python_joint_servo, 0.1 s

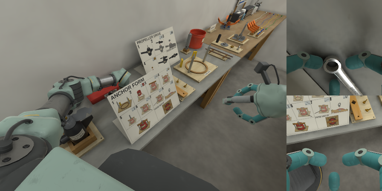R joints 77 51 -60 129 -124 89 -65, 464 -120 359, 35 50 -79, 48 -82 -31, 28, tips 0 -22 133, 20 11 132, -19 11 132. L joints 56 42 -73 66 -136 87 63, 541 366 6, 0 0 -100, 42 91 0, 40, tips 0 28 132, 24 -14 132, -24 -14 132. Torso joints 484. Base. Head 25 48. Camera 97 34 698, 60 28 -75, 42 -91 0
right.servo_j([1.344, 0.893, -1.050, 2.247, -2.160, 1.553, -1.140])
right.gripper.move(0.028)
right.move_thumb(0.000, -0.022, 0.133)
right.move_index(0.020, 0.011, 0.132)
right.move_middle(-0.019, 0.011, 0.132)
left.servo_j([0.969, 0.741, -1.272, 1.156, -2.374, 1.527, 1.092])
left.gripper.move(0.040)
left.move_thumb(0.000, 0.028, 0.132)
left.move_index(0.024, -0.014, 0.132)
left.move_middle(-0.024, -0.014, 0.132)
torso.move(0.484)
base.move(0.000, 0.000, 0.000)
head.move(0.437, 0.838)

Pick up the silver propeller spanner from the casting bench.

right.move_index(0.019, 0.011, 0.132)
left.servo_j([0.968, 0.737, -1.271, 1.150, -2.373, 1.525, 1.091])
left.move_thumb(0.000, 0.027, 0.133)
left.move_index(0.025, -0.014, 0.132)
left.move_middle(-0.025, -0.014, 0.132)
head.move(0.435, 0.838)
